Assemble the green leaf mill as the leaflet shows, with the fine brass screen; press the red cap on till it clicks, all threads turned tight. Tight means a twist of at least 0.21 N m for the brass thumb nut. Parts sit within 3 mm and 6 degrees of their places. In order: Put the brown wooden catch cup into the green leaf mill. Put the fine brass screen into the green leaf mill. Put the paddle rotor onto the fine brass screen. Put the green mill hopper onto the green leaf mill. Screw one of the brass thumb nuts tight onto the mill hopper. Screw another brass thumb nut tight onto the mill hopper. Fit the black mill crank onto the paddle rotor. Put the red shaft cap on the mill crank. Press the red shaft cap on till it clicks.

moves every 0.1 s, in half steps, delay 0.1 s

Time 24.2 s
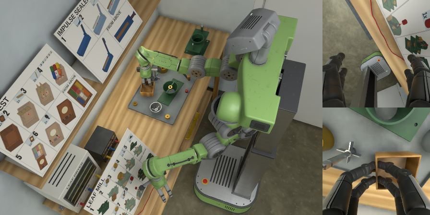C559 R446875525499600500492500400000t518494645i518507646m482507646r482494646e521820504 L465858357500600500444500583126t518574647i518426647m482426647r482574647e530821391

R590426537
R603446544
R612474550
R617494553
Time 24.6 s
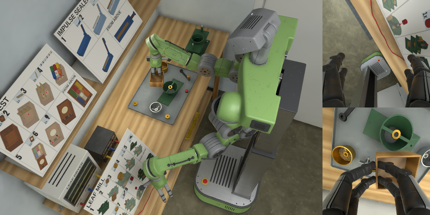C559 R464860533498600501492500400000t518494645i518507646m482507646r482494646e535818505 L465858357500600500444500583126t518574647i518426647m482426647r482574647e530821391

R621506555499508496500
R621508558499524496500
R620506559499546496500
R619506562500566497500
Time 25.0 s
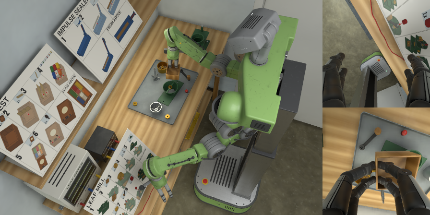C559 R489860544499600500484500401000t518494645i518507646m482507646r482494646e552820505 L465858358500600500444500583126t518574647i518426647m482426647r482574647e530821391

R619506565499578498500
R617506566499582498500
R617506569500582497500
R614504571500582497500
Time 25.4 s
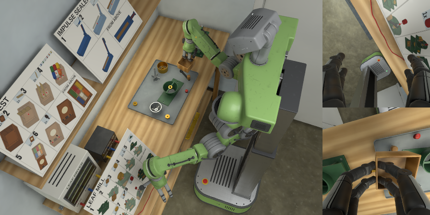C559 R514861558498600500436499423000t518494645i518507646m482507646r482494646e564824504 L465858358500600500444500583126t518574647i518426647m482426647r482574647e530821391

R612504572499582498500
R612504575499582498500e517502528
R607506576500580497500e516496533
R606508577500580497500e515492539
